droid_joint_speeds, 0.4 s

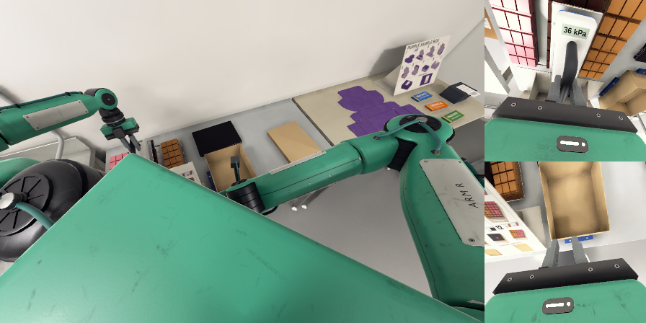R joints 83 -5 -110 126 -137 79 -88, 290 155 210, 32 35 -88, 75 -66 0, 26. L joints 100 107 -119 102 97 -87 44, 279 626 186, -23 -26 -94, 76 -65 0, 18. Torso joints 818. Base. Camera 116 37 744, 47 23 -85, 44 -90 0

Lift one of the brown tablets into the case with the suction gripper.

[0.00, -0.01, 0.00, -0.01, 0.00, 0.00, 0.00, 0.77, 0.06, -0.33, 0.05, 0.10, 0.16, 0.00, 0.39, 1.00, 0.000, 0.000, 0.000, 0.000]
